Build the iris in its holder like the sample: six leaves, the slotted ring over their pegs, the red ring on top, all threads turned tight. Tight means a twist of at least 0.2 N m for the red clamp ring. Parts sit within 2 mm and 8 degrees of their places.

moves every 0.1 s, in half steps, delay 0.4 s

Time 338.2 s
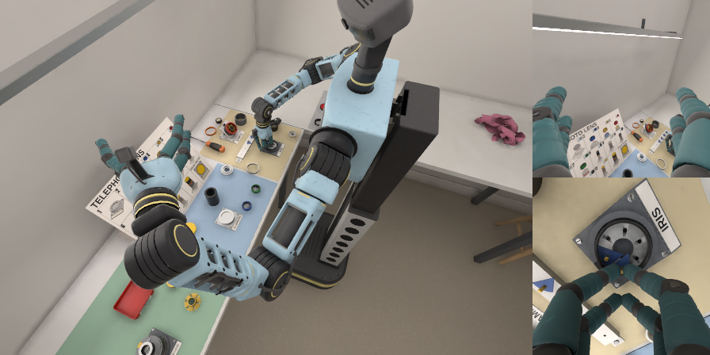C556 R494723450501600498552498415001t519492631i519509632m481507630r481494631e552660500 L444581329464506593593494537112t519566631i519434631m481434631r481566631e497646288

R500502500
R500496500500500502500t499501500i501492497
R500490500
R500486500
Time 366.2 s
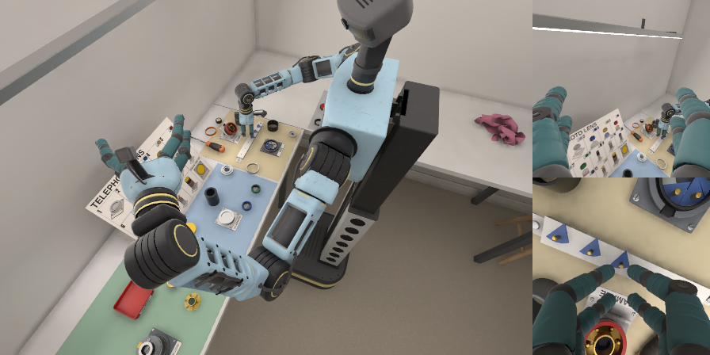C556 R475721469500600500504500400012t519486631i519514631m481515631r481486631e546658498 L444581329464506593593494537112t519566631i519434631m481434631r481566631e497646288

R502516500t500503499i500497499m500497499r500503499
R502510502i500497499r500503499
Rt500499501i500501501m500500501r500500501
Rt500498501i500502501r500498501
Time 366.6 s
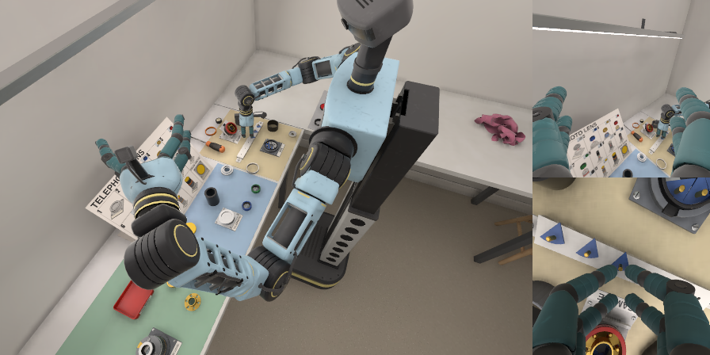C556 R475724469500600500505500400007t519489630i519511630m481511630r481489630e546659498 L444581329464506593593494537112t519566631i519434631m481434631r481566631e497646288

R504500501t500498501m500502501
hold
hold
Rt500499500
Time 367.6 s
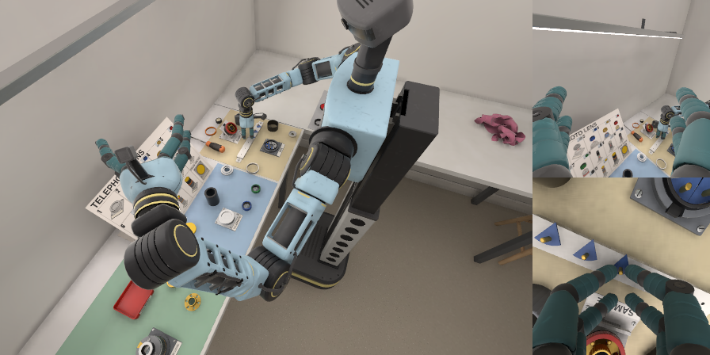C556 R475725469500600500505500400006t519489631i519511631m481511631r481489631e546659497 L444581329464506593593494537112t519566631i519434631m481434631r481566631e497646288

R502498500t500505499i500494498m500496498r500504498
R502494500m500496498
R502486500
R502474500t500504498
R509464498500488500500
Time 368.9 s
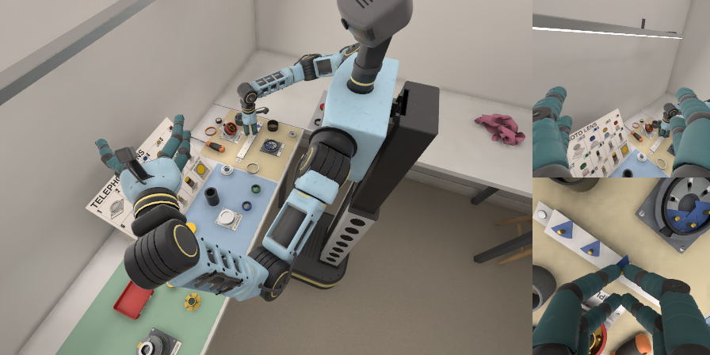C556 R479718467500600500532500405001t519492631i519509631m481506631r481493631e548656501 L444581329464506593593494537112t519566631i519434631m481434631r481566631e497646288

R569500463500368498500
R569500463498366500500
R569498463498366500500
R566500465500370500500
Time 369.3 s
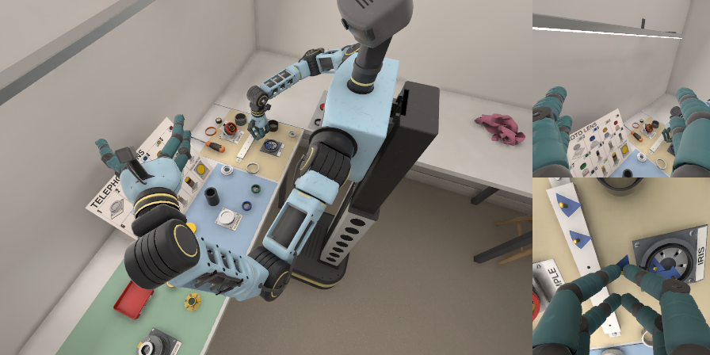C556 R490718461499600500587501451001t519492631i519509631m481506631r481493631e552653505 L444581329464506593593494537112t519566631i519434631m481434631r481566631e497646288

R564502466500376500500
R553508472500396498500
R539514479500424498500
R525520489500454498500
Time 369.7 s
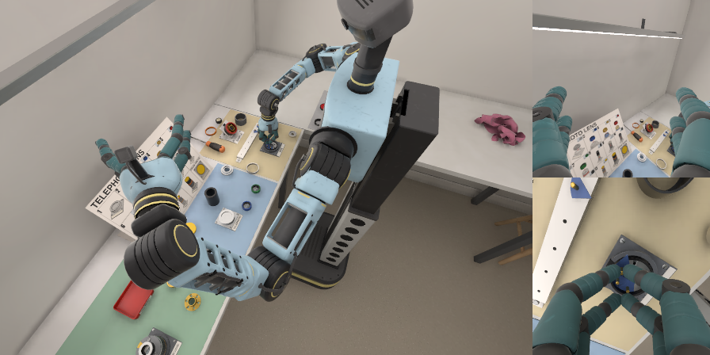C556 R501718455499600500597501525001t519492631i519509631m481506631r481493631e555650508 L444581329464506593593494537112t519566631i519434631m481434631r481566631e497646288

R513520495
R506514499498492500500
hold
hold
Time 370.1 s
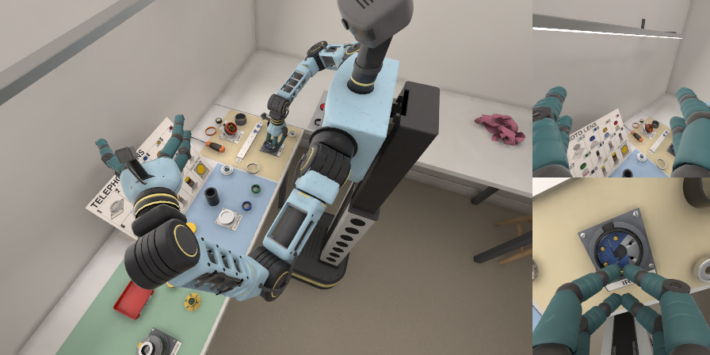C556 R510719449500600500564500577001t519492631i519509631m481506631r481493631e556649509 L444581329464506593593494537112t519566631i519434631m481434631r481566631e497646288

hold
R502502500
hold
R500502500
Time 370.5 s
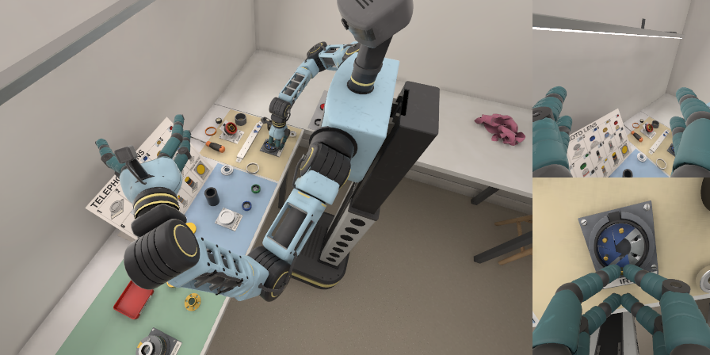C556 R511721449500600500556500583001t519492631i519509631m481506631r481493631e556650508 L444581329464506593593494537112t519566631i519434631m481434631r481566631e497646288

R500502502
R500504502
R502508502
R502510500
R502510500
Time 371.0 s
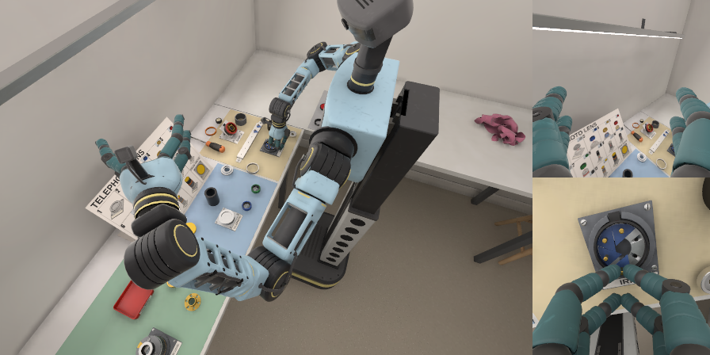C556 R511722449500600500557500582001t519492631i519509631m481506631r481493631e556650508 L444581329464506593593494537112t519566631i519434631m481434631r481566631e497646288

R504510501
R504510501
hold
hold
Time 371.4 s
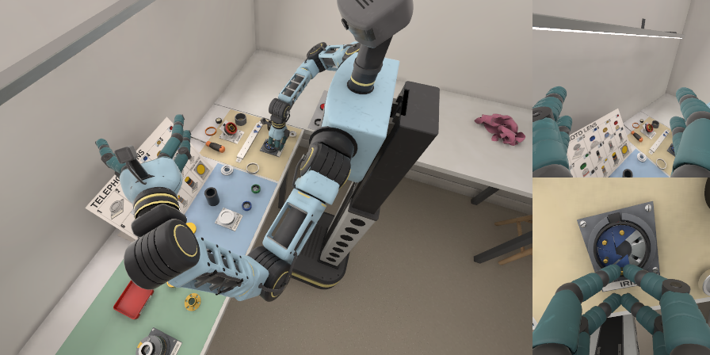C556 R510723449500600500557500582001t519492631i519509631m481506631r481493631e556650508 L444581329464506593593494537112t519566631i519434631m481434631r481566631e497646288

hold
Rt500503499i500493497
hold
hold
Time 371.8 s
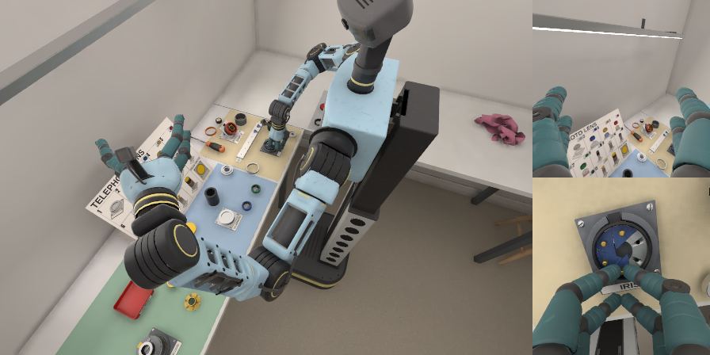C556 R511725449500600500557500582001t519492631i519509631m481506631r481493631e556651508 L444581329464506593593494537112t519566631i519434631m481434631r481566631e497646288

Rt500502499i500497498m500498499r500502499
R502500500t500501500i500501500m500499500r500499500
Rt500498500i500503500m500502500r500498500
Rt500496500i500504500m500504500r500496500
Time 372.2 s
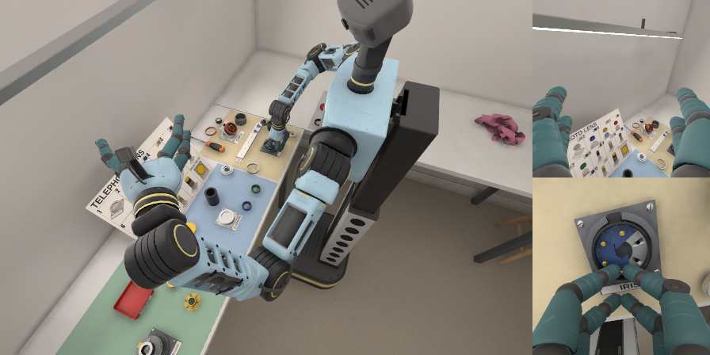C556 R511725449500600500557500582001t519492631i519509631m481506631r481493631e556651508 L444581329464506593593494537112t519566631i519434631m481434631r481566631e497646288

Rt500493500i500506500m500507500r500494500
Rt500493500i500506500
Rt500492500i500507500
Rt500492501i500508501m500502500
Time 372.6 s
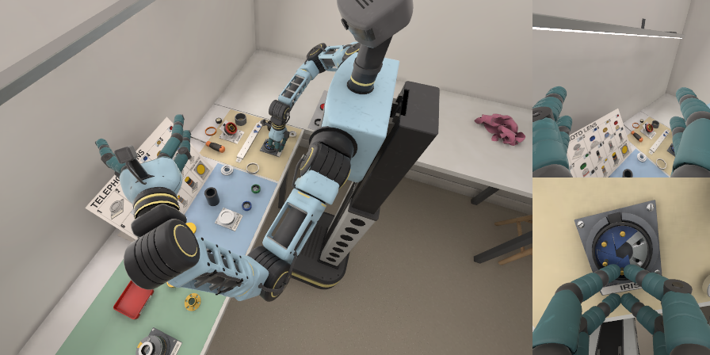C556 R510725449500600500557500582004t519491631i519511631m481508631r481491631e556651508 L444581329464506593593494537112t519566631i519434631m481434631r481566631e497646288

Rt500492502i500508502r500499500
Rt500493502i500508502m500501500
R504498499500498498500t500497501i500502501m500498499r500502499
R504494499t500499500i500499500m500495498r500505498
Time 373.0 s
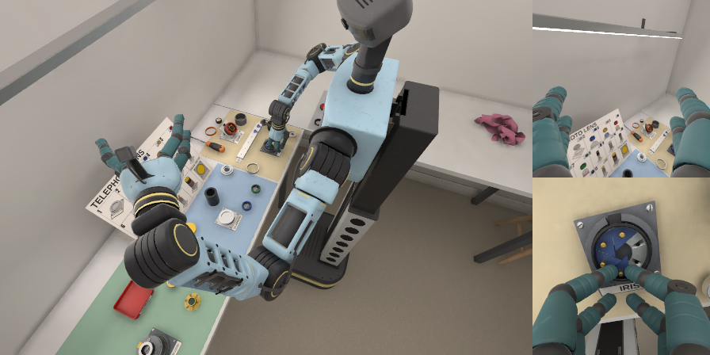C556 R510725449500600500557500582007t519488629i519512629m481513631r481486631e556651508 L444581329464506593593494537112t519566631i519434631m481434631r481566631e497646288

R502486498500502498500i500498500
R502474500500506500500m500497499r500503499
R494470509500522500500t500500501
R483474521500546500500e501486506
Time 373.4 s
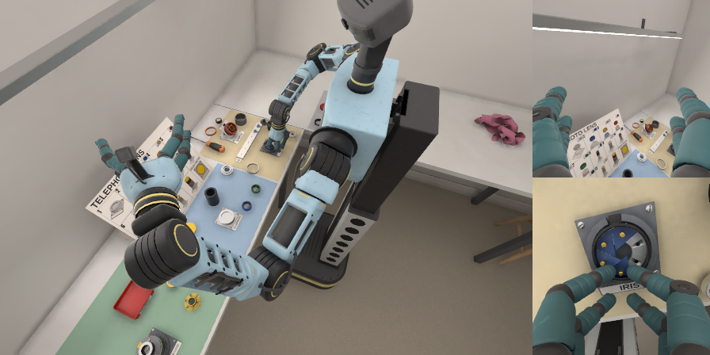C556 R510724449500600500556500583011t519486630i519514630m481512630r481487630e556651508 L444581329464506593593494537112t519566631i519434631m481434631r481566631e497646288

R469482532500574500500t500499502i500503502m500505502r500495502
R459490541500598500500t500499501
R454494546500612500500i500502501
R453498550502620502500
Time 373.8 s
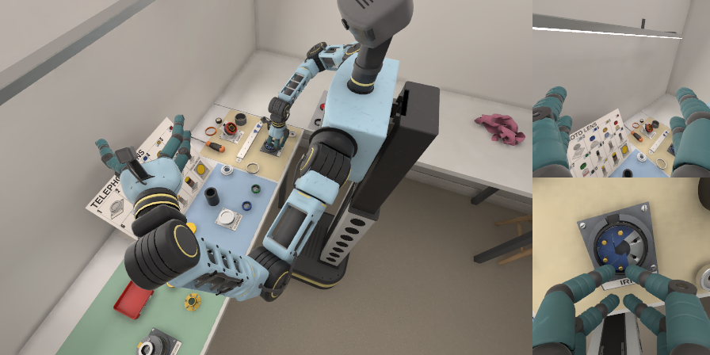C556 R510721449501600500562500579010t519486630i519512629m481510629r481490629e556650508 L444581329464506593593494537112t519566631i519434631m481434631r481566631e497646288

R453498550502622502500
R453500550502624500500
R451500549500624500500
R451500551500624500500
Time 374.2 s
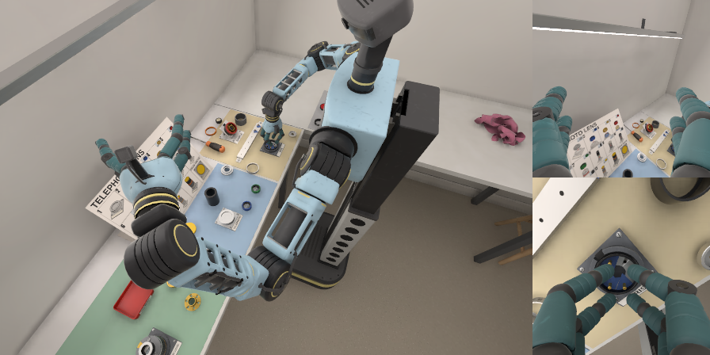C556 R503719456501600500593499535013t519485631i519514631m481514631r481486631e556649509 L444581329464506593593494537112t519566631i519434631m481434631r481566631e497646288

R451500551502624502500
R451498549502622502500
R453498550502622500500
R453498550500622500500e480506488
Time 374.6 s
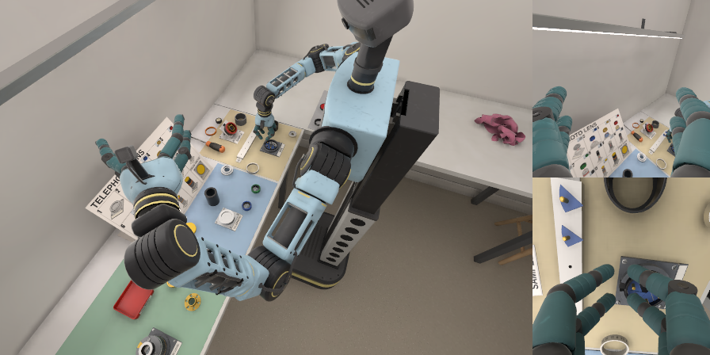C556 R495719464501600500594499466013t519485631i519514631m481514631r481485631e556651508 L444581329464506593593494537112t519566631i519434631m481434631r481566631e497646288

R456502546500614502500
R461506541502600502500
R471510531502574502500
R484510519502548500500
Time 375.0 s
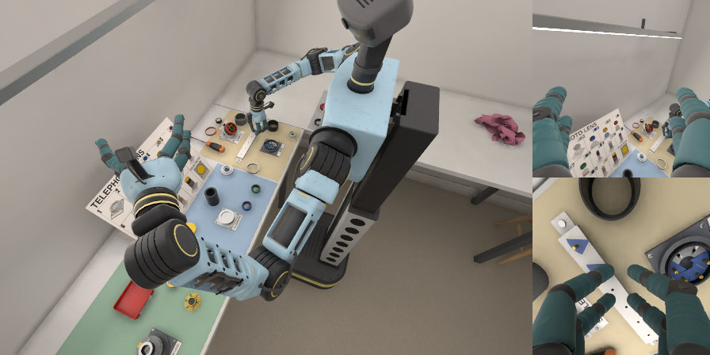C556 R486719472501600500550500414013t519485631i519514631m481514631r481485631e555653506 L444581329464506593593494537112t519566631i519434631m481434631r481566631e497646288

R492508509
hold
R502502502500502502500
hold
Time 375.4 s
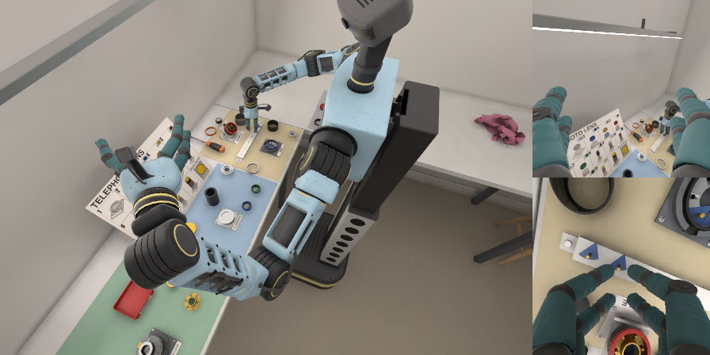C556 R480720478500600500499500400013t519485631i519514631m481514631r481485631e552654504 L444581329464506593593494537112t519566631i519434631m481434631r481566631e497646288

hold
hold
R502504500t500501500r500501500
R502508500t500504498i500495498m500495498r500505498
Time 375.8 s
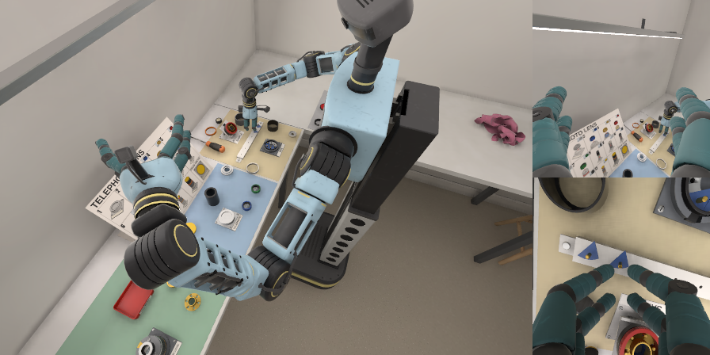C556 R479721479500600500492500400013t519485631i519514631m481514631r481485631e551655503 L444581329464506593593494537112t519566631i519434631m481434631r481566631e497646288

R502516500t500503500i500498500m500498500r500502500
R502520502t500503499i500496499m500496499r500504499
R502520502i500497499m500497499r500503499
R502516500500498500500t500501500i500499500m500499500r500502500
Rt500499501i500502501m500501501r500499501
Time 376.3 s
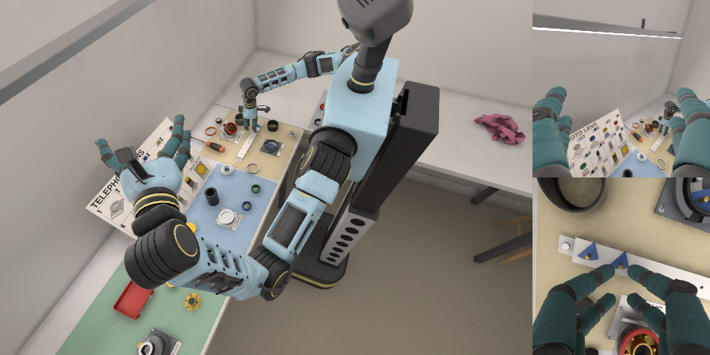C556 R479722479500600500492500400011t519486631i519514631m481514631r481487631e551655503 L444581329464506593593494537112t519566631i519434631m481434631r481566631e497646288

Rm500502501r500498501
R502500500500500500500
hold
hold
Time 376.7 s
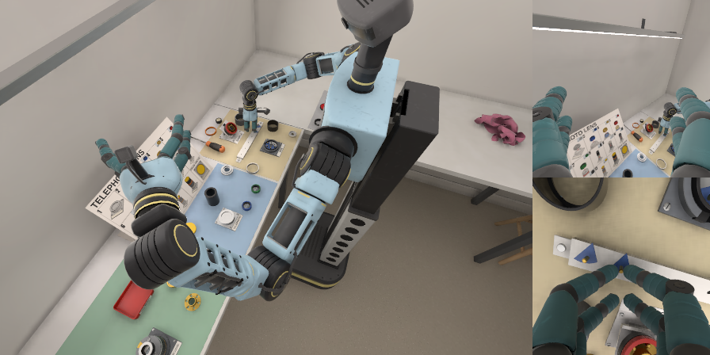C556 R479725479500600500492500400005t519489630i519510630m481510630r481490630e551656502 L444581329464506593593494537112t519566631i519434631m481434631r481566631e497646288

Rt500505500i500496500m500496500r500504500
R504500501
Rt500505500i500496500m500496500r500505500
Rt499500500i500501500m500496500r500505500
Rm500496500
Rt500504498i500494498m500496498r500504498
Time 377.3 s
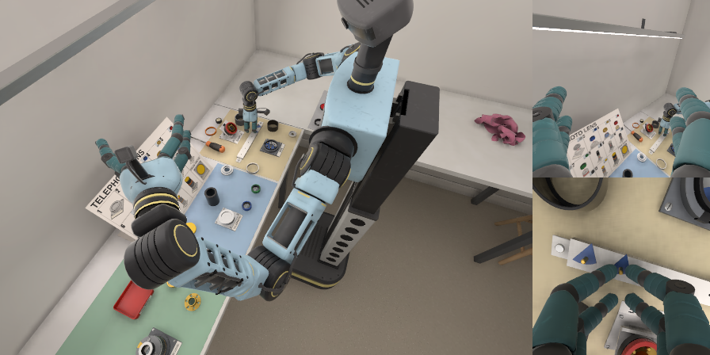C556 R479725479500600500493500400007t519489631i519512631m481511631r481489631e551656502 L444581329464506593593494537112t519566631i519434631m481434631r481566631e497646288

Rt500505498
R502496500
R502492500
R502480500
R502468500500496500500
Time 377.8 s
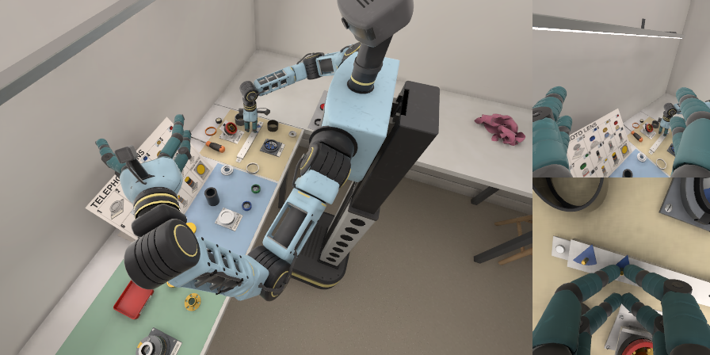C556 R479725479500600500493500400002t518492631i519510631m481507631r481494631e551656502 L444581329464506593593494537112t519566631i519434631m481434631r481566631e497646288

R509462498500480500500
R516464493500456500500
R525474487500424500500
R533484480500398500500
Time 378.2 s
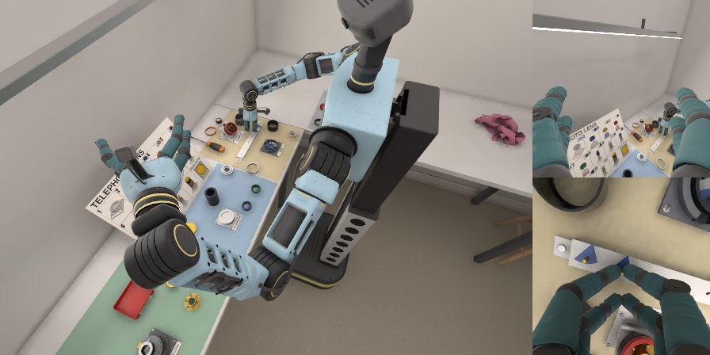C556 R479724479500600500493500400001t518492631i519510631m481507630r481494630e551656502 L444581329464506593593494537112t519566631i519434631m481434631r481566631e497646288

R540492475500380500500
R542498474500370500500
R544500474500366500500
R544500474498366498500
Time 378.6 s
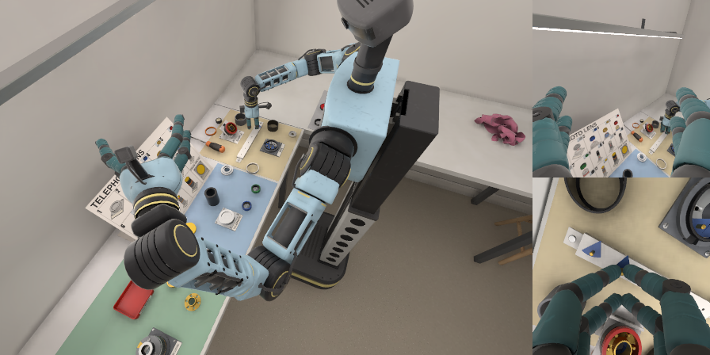C556 R482718477500600500528500404001t518492631i519510631m481507630r481494630e553653505 L444581329464506593593494537112t519566631i519434631m481434631r481566631e497646288

R544498474498366498500
R544498474500366500500
R544500474500364500500
R544500472500364500500
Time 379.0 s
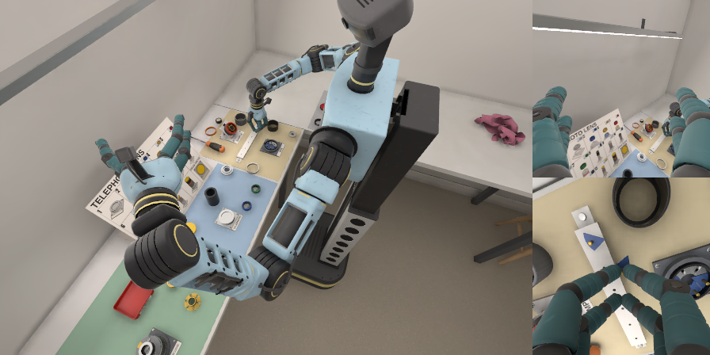C556 R488718473499600501581501441001t518493631i519510631m481507630r481494630e555651507 L444581329464506593593494537112t519566631i519434631m481434631r481566631e497646288

R544500472500364500500
R544498474500366500500
R544498474500366500500
R544498474500366498500e504480511
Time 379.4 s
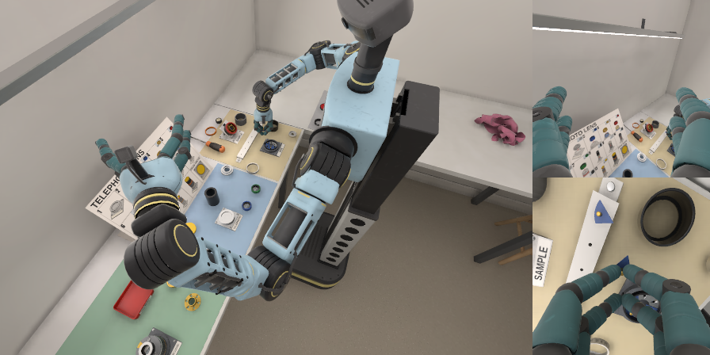C556 R495718469500600500599500513001t518493631i519510631m481507630r481494630e558648510 L444581329464506593593494537112t519566631i519434631m481434631r481566631e497646288

R544500474500366498500
R544500474500366498500
R542502476498372500500
R537504477498382500500
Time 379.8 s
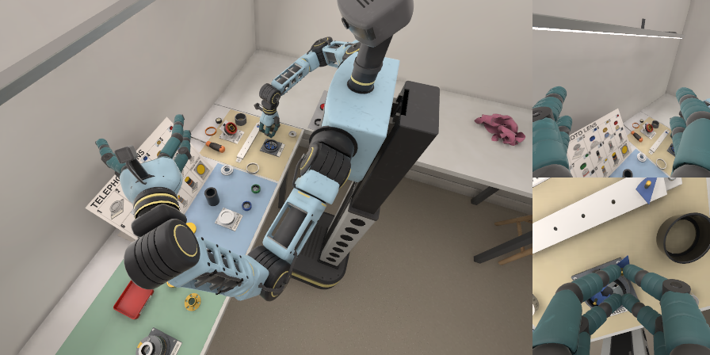C556 R502718464499600501562500578001t518493631i519510631m481507630r481494630e560646511 L444581329464506593593494537112t519566631i519434631m481434631r481566631e497646288

R530512484498410500500
R521518488500440500500
R511520494500468500500
R507518497
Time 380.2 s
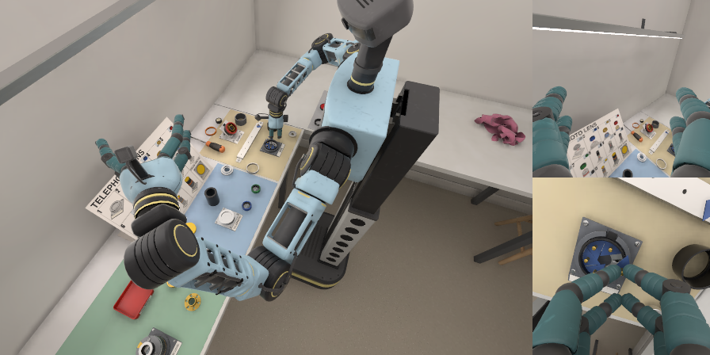C556 R509718460499600500492500600001t518493631i519510631m481507630r481494630e560643513 L444581329464506593593494537112t519566631i519434631m481434631r481566631e497646288

hold
Rt500503499i500494497
hold
hold
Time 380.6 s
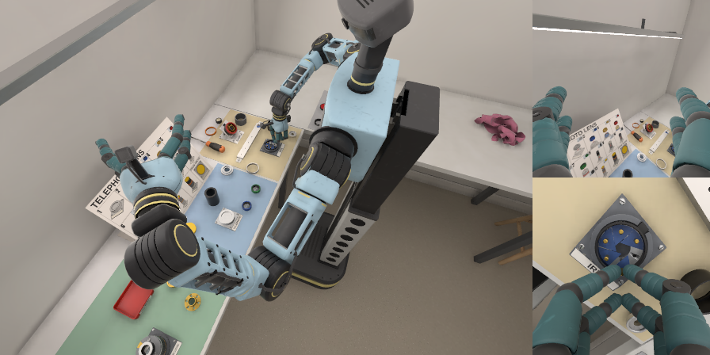C556 R512721458499600500459500591001t518493631i519510631m481507630r481494630e560643513 L444581329464506593593494537112t519566631i519434631m481434631r481566631e497646288

R500502500500498498500
R498502500502496498500
R498506500
R500508500
